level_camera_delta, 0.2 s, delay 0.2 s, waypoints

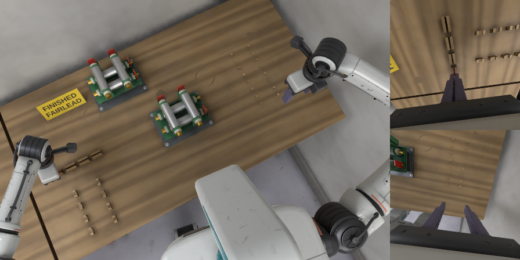R 302 949 347, 0 100 0, 89 0 46, 60. L -470 1072 124, -22 97 -12, 46 0 -89, 3. Base. Camera 1128, 0 97 24, 100 1 0

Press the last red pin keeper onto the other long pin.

R500500500500500500500 L523448512499501501497 B500500500
